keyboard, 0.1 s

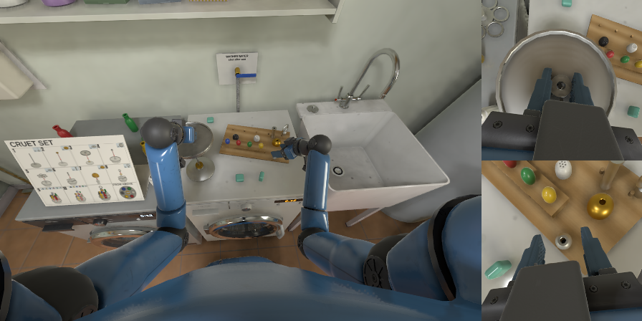R 174 654 501, -44 76 48, 73 0 68, 53. L -188 492 446, 4 76 65, 100 -1 -5, 29. Base. Camera 729, 0 83 56, 100 0 0

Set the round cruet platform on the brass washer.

L> x29
